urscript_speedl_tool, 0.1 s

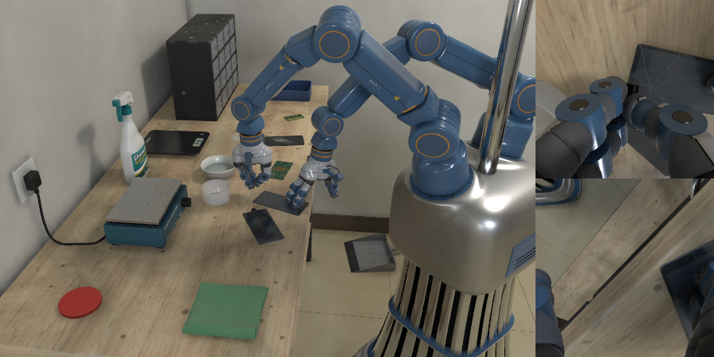R 106 776 1221, -15 99 -8, -84 -17 -51, 115, tips 0 -72 116, 15 70 118, -15 70 117. L -60 725 1229, 2 100 -1, 97 -2 -25, 0, tips 0 9 114, 16 -7 119, -15 -4 118. Camera 784, -2 51 86, 100 3 0

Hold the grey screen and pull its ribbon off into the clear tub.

speedl(in_tool([0.000, 0.000, 0.000, 0.00, 0.00, 0.00]), a=5) # right
rq_move(22) # right
set_thumb([0.000, 0.000, 0.000]) # right
set_index([0.000, 0.000, 0.000]) # right
set_middle([0.000, 0.000, 0.000]) # right
speedl(in_tool([-0.002, -0.003, -0.002, 0.00, 0.00, 0.00]), a=5) # left
rq_move(255) # left
set_thumb([0.000, 0.000, 0.000]) # left
set_index([0.000, 0.000, 0.000]) # left
set_middle([0.000, 0.000, 0.000]) # left
